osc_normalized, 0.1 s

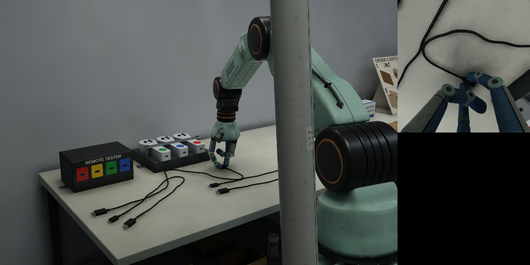R 569 -182 19, 0 1 -100, 99 12 0, 23, tips 0 28 102, 14 8 147, -13 8 147. Base. Camera -467 661 525, 78 -56 -29, -58 -82 1

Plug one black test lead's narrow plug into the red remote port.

[0.000, 0.000, 0.000, 0.000, 0.000, 0.000, 0.66, 0.000, 0.000, 0.000, 0.000, 0.000, 0.000, 0.000, 0.000, 0.000, 0.000, 0.000, 0.000]
